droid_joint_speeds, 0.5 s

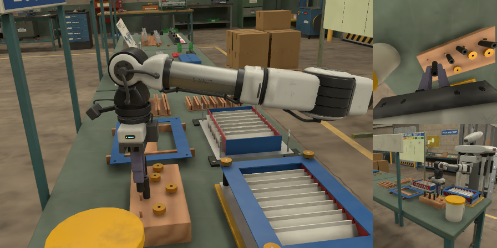R joints -28 101 89 43 83 98 -7, 922 72 137, 0 1 -100, -15 -99 -1, 14. Torso joints 689. Base. Camera 897 719 488, -11 -93 -36, -99 13 -3

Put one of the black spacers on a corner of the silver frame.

[-0.01, 0.04, -0.07, 0.65, -0.10, -0.02, -0.66, 1.00, 0.000, 0.000, 0.000, 0.000]
